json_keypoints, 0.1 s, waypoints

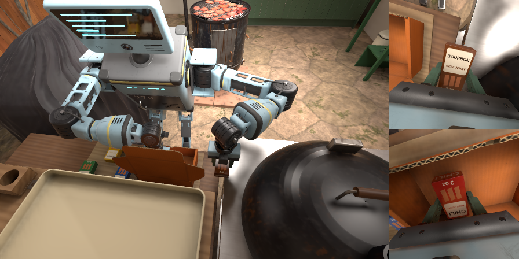R 427 80 874, 17 0 -99, 4 100 1, 58. L 425 352 959, -1 0 -100, 2 100 0, 54. Base. Camera 800 325 1642, -61 -12 -78, -13 99 -5
{"right": {"points": [406.5, 80.0, 992.0, 425.1, 40.8, 873.4, 428.1, 119.2, 873.9]}, "left": {"points": [426.9, 351.9, 1079.0, 426.0, 389.1, 959.0, 424.4, 315.0, 958.9]}, "base": [0.0, 0.0, 0.000]}

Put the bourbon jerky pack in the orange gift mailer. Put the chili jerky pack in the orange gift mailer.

{"right": {"points": [405.6, 78.8, 989.9, 425.0, 37.3, 871.1, 427.4, 122.6, 872.3]}, "left": {"points": [426.8, 351.9, 1079.2, 425.9, 386.8, 959.3, 424.4, 317.2, 959.2]}, "base": [-0.3, 0.2, 0.000]}
